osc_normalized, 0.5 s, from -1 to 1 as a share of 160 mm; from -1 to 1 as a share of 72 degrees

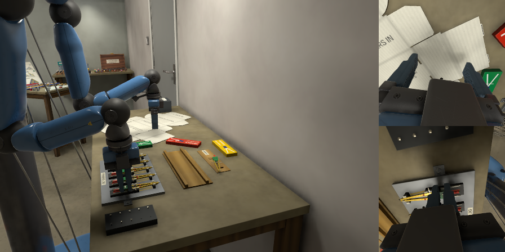R 312 -256 40, 2 1 -100, -98 -20 -2, 11. L 400 287 57, 0 0 -100, 0 -100 0, 94. Base. Camera 420 -941 441, 11 94 -31, 99 -13 -2

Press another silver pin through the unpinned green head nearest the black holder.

[0.102, -0.508, 0.095, -0.005, 0.007, 0.000, 0.76, 0.000, 0.000, 0.000, 0.000, 0.000, 0.000, -1.00, 0.000, 0.000, 0.000]
